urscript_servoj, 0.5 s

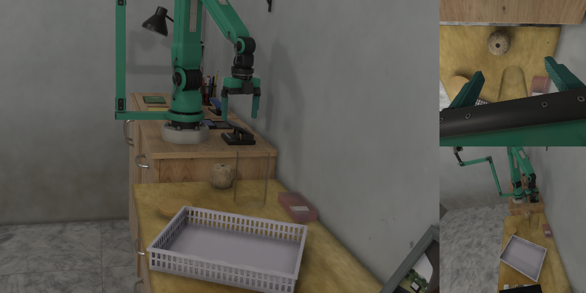R joints -29 -6 137 49 15, 233 131 979, 0 0 -100, -24 97 0, 100. Camera 1659 -310 1314, -93 25 -28, 24 97 6
servoj([-0.5113, -0.1068, 2.3957, 0.8574, 0.2640])
rq_move(23)

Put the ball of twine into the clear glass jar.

servoj([-0.3810, 0.2152, 2.5586, 0.3661, 0.0070])
